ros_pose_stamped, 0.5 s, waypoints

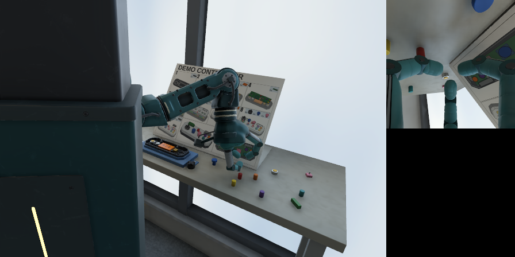R 153 -390 39, 15 -51 -85, 74 -51 44, 24, tips 0 -21 137, 17 10 136, -17 10 136. Base. Camera -400 -141 376, 91 -15 -38, -14 -99 6
pose: {position: {x: 0.1533, y: -0.3905, z: 0.0392}, orientation: {x: 0.868, y: 0.411, z: -0.043, w: 0.274}}
gripper: {position: 0.0238}
thumb: {thumb_x: 0.0000, thumb_y: -0.0206, thumb_z: 0.1366}
index: {index_x: 0.0173, index_y: 0.0100, index_z: 0.1364}
middle: {middle_x: -0.0173, middle_y: 0.0100, middle_z: 0.1361}
base: {forward: 0.0000, left: 0.0000, turn_left: 0.000}

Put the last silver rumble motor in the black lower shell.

pose: {position: {x: 0.1430, y: -0.4375, z: 0.0476}, orientation: {x: 0.734, y: 0.661, z: -0.073, w: 0.138}}
gripper: {position: 0.0241}
index: {index_x: 0.0174, index_y: 0.0104, index_z: 0.1365}
middle: {middle_x: -0.0174, middle_y: 0.0104, middle_z: 0.1362}
